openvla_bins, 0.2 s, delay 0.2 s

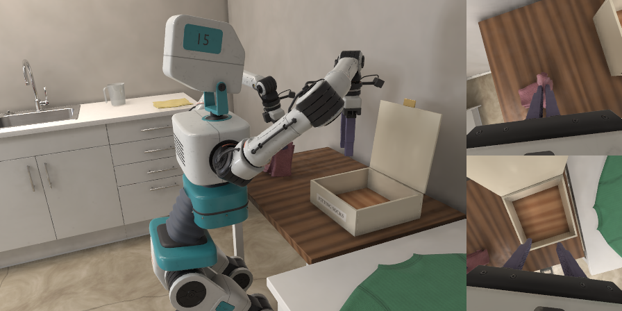R 350 -24 1110, 6 94 34, -12 35 -93, 66. L 206 -40 1467, 30 87 39, 21 34 -92, 7. Base. Camera 1403, -6 -94 -34

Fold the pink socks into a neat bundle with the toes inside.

128 128 128 128 128 128 132 139 155 115 127 141 148 14 128 128 128
